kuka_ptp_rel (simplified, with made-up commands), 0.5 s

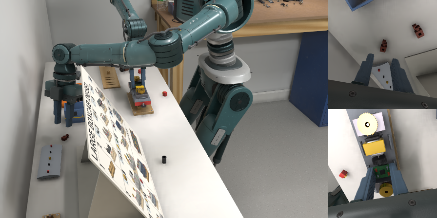R joints 92 -9 -107 90 92 -73 9, 328 123 921, 0 0 -100, 100 0 0, 27. L joints 75 40 -84 70 -114 82 84, 593 320 913, 16 20 -97, -79 61 0, 32. Torso joints 437. Base. Camera 505 1295 1485, -20 -85 -49, -97 23 0

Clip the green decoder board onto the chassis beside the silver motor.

R: PTP_REL {A1 1.56, A2 0.71, A3 1.63, A4 1.66, A5 0.69, A6 -1.22, A7 0.75}
R: GRIP(0.0)
L: PTP_REL {A1 0.06, A2 0.41, A3 -0.01, A4 1.05, A5 -0.14, A6 0.24, A7 0.61}
